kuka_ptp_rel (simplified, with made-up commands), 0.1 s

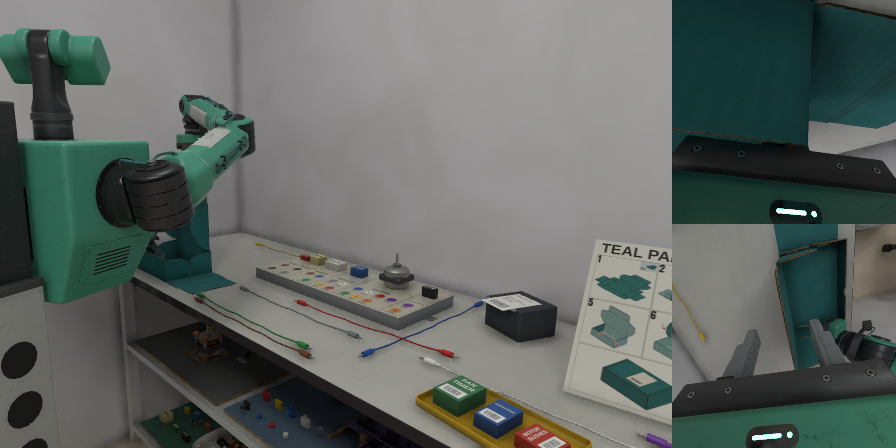R joints 106 -10 -83 47 99 -103 -8, 653 137 1109, 0 0 -100, -92 39 0, 58. L joints 74 62 -92 103 61 -43 29, 659 316 804, 54 -23 -81, 39 92 0, 3. Torso joints 564. Base. Camera -639 -919 1254, 90 39 -19, 40 -92 1

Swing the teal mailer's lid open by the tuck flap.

R: PTP_REL {A1 -1.12, A2 0.25, A3 -0.25, A4 0.83, A5 -0.63, A6 0.78, A7 0.08}
L: PTP_REL {A1 -0.05, A2 0.01, A3 -0.01, A4 -0.06, A5 0.01, A6 0.07, A7 -0.05}
L: GRIP(0.2)
